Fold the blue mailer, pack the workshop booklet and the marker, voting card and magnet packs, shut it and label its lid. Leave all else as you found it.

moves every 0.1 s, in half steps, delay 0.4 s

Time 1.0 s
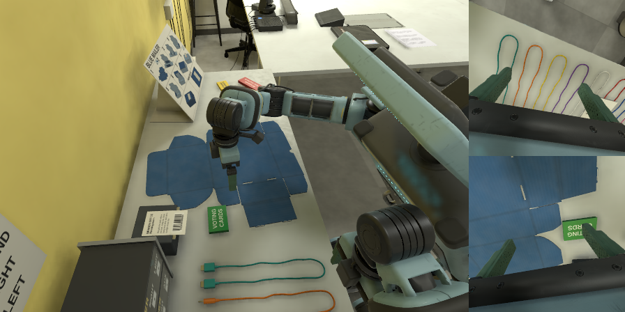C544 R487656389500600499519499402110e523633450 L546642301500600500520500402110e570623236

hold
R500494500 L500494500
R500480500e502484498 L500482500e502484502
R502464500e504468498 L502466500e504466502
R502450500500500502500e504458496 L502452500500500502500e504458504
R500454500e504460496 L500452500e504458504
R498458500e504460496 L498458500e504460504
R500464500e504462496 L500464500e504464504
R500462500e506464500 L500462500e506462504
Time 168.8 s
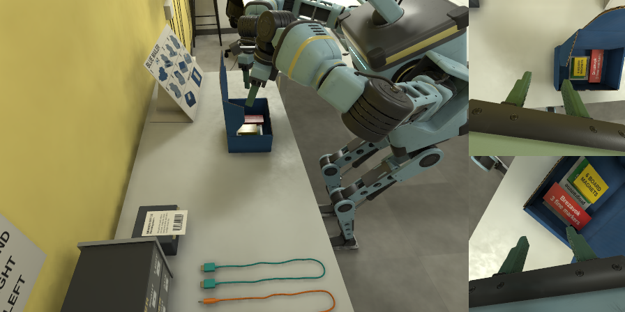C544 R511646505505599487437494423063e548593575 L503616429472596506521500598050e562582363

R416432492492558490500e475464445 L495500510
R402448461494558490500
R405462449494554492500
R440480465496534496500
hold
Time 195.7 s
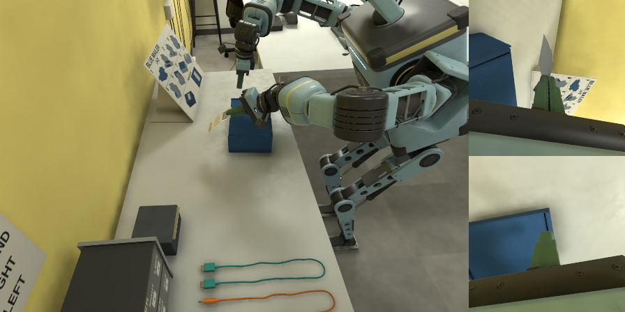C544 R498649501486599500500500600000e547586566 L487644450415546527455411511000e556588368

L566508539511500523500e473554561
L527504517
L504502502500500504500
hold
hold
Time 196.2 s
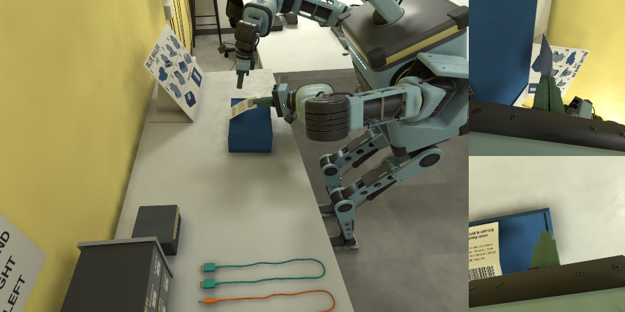C544 R498649501486599500500500600000e547586566 L511646468407522530478403503000e546602384

hold
hold
hold
L498500498
hold
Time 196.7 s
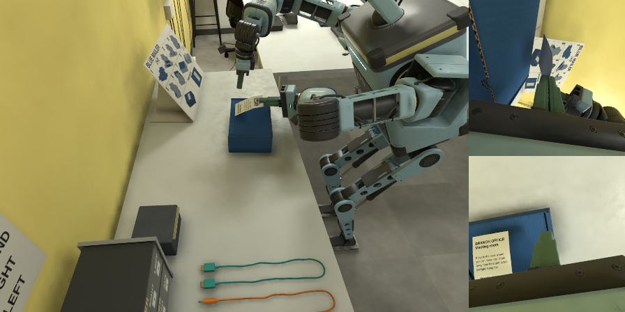C544 R498649501486599500500500600000e547586566 L515647470406517531483402501000e544605388

hold
L500522496
L502542494
L502540496500500498500e500526504
R500500494 L504528498e498512506
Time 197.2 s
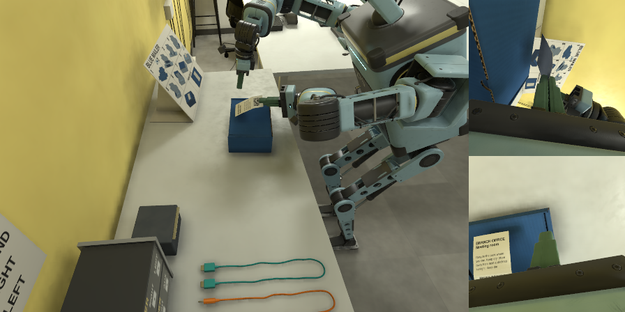C544 R498649501486599500500500600000e547586566 L514647470406517531483402501000e544605387

R500506462 L504522500500500496500
R500512426 L504522500
R499516408 L504520498500500496500
R501522406 L504520498
R506532412 L502512502
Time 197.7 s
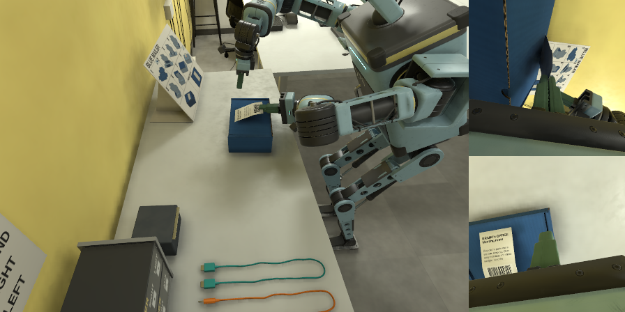C544 R498649501486599500500500600000e547586566 L515655469406517531482402501000e544610388

R508538423
R508536454e494518458 L500500500
R503528484e497510486
R500526500498500500500e498508498
R500526502
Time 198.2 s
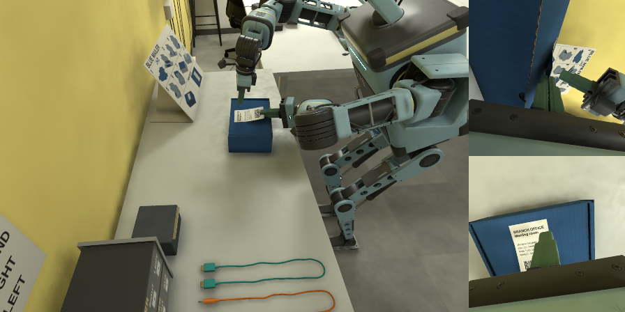C544 R498655478486599500500500600000e541590546 L516660469407520531479402501000e544613388

hold
R500508500
hold
hold
L500496500502500500514
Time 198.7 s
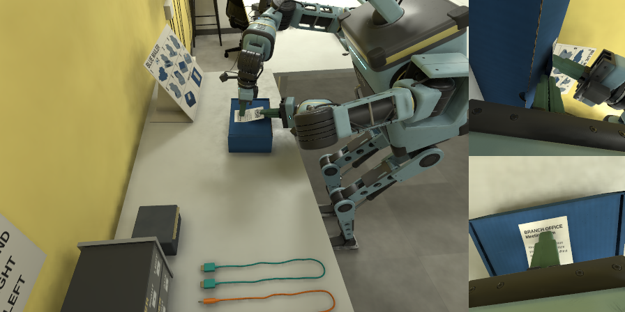C544 R499663472486599500500500600000e540593541 L516660469407520531479402501000e544613388

L500494500502500500509
hold
L504498498
L520496495
L536494492e498502504
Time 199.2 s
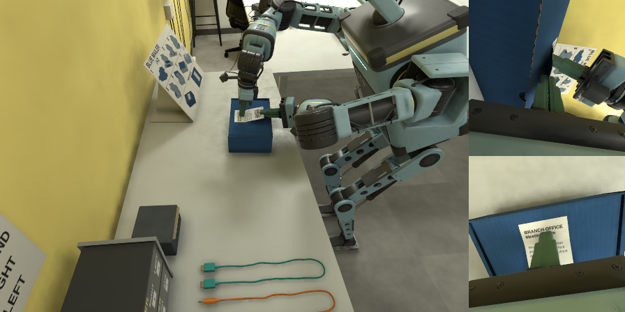C544 R499663472486599500500500600000e540593541 L516660469407520531479402501003e544613388

L544492492e498506506
R500504500 L542492492e502518500
R506490500 L526496493e504518496
R516476499 Le502508496
R536480498
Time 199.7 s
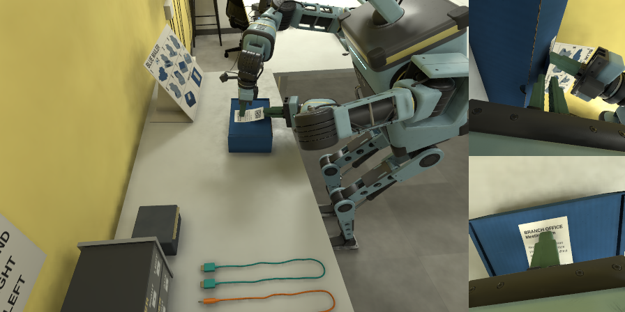C544 R499663472486599500500500600000e540593541 L520658468407520531479402501008e544613388

R554498497 L500500502
R540518498
R514528499 L500500500
R500524500 L500500500
R500506500
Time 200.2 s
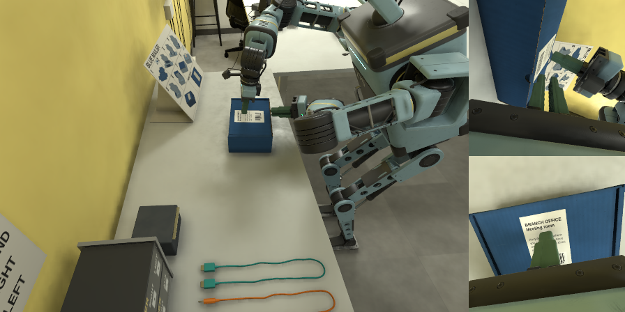C544 R503660472486599500500500600000e541591542 L526657467407520531479402501008e544616388

R506492500
R516478499
R538478498
R556494497
R542518498
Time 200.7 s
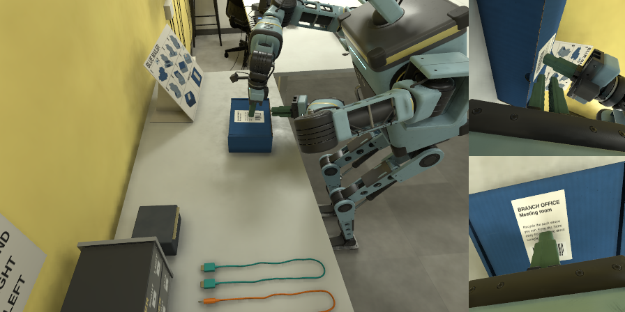C544 R508663472486599500500500600000e541591543 L526657467407520531479402501008e544616388

R516530499
R502524500
R498504498
R494484498
R486460505500500500540 L498500500500500498500
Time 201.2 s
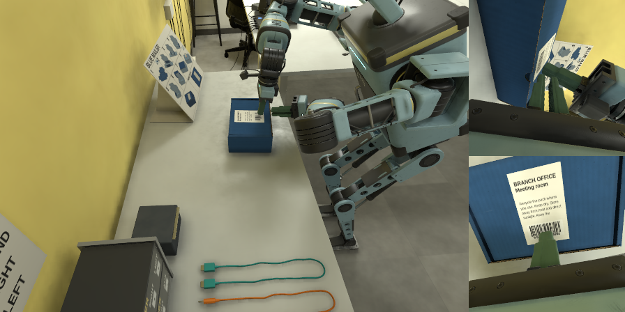C544 R518662472485599500500500600000e542589545 L526657467407520531479402501008e544616388

R482448537500500500540e512468537 L500498498493500488500
R484452571500500500540 L502494496489502479500
R484456587500500500539 L502492496487502473500
R484456587 L500494496487502473500
R482456585 L500496496487502473500
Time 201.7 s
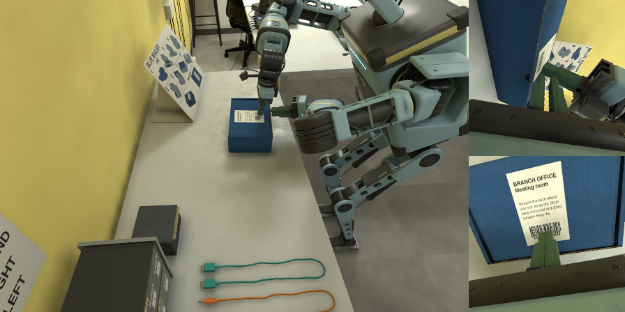C544 R517660472486599500500500600006e542588545 L526657467407520531479402501008e544616388

R482456585 L500494494487502473500
R484458587 L500494496487502473500
R482456587e535484562 L500492492487502473540
R482456587 L496478466487502471540
R484460579 L491466438488500469540
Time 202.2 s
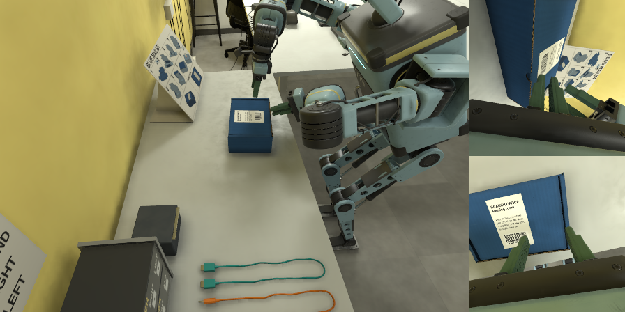C544 R512647493486599500500500600060e547582565 L526656466415545528457411512008e546606383

R490476549 L490464424490500468532e560442419
L490466422489500471500
L488470423489500471500
L488472421490500468500
R500500500 L488472421488500469500
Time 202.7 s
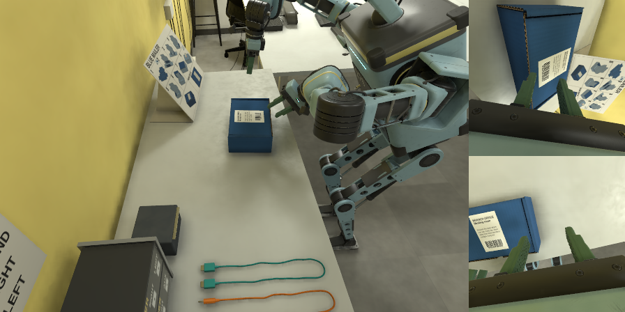C544 R508636516486599500500500600060e556579582 L525651459431569522434428521043e552594373

L488474426489500471500
L494484454493500482500
hold
hold
hold
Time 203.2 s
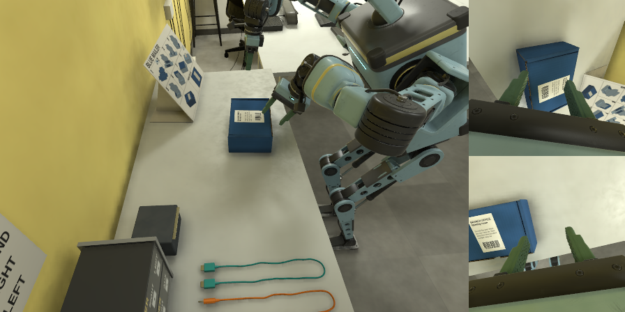C544 R507635518486599500500500600060e557579583 L522642437454587515417451527060e568585355

hold
hold
hold
hold
hold
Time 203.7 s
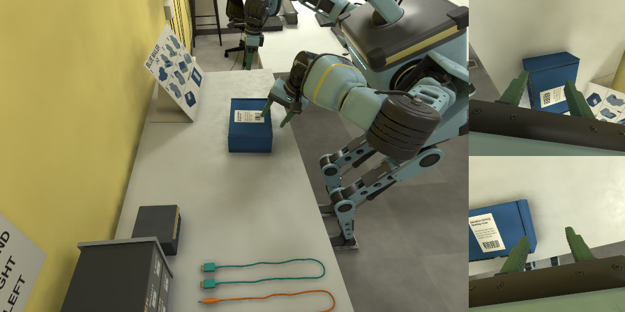C544 R507634518486599500500500600060e557579583 L522640432461591513413459528060e570585353

hold
hold
hold
hold
hold
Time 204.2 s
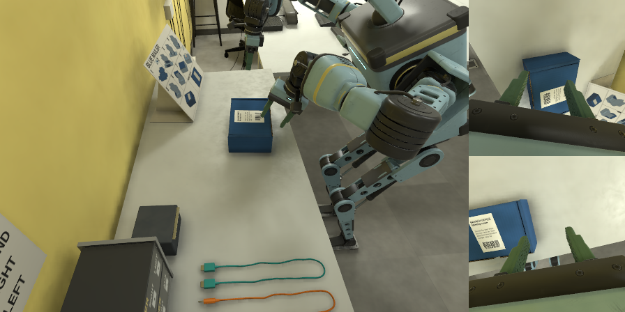C544 R507634518486599500500500600060e557579583 L522640432461591512413459528060e570585353

hold
hold
hold
hold
hold
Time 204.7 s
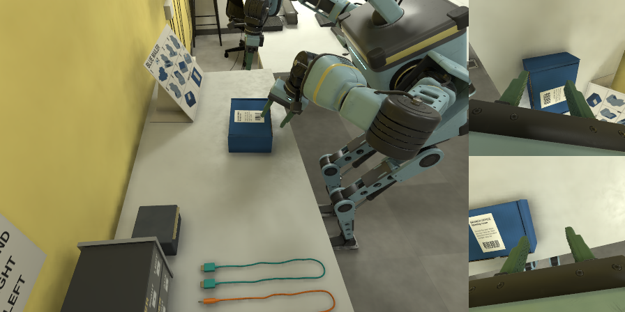C544 R507634518486599500500500600060e557579583 L522640432461591512413459528060e570585353

done
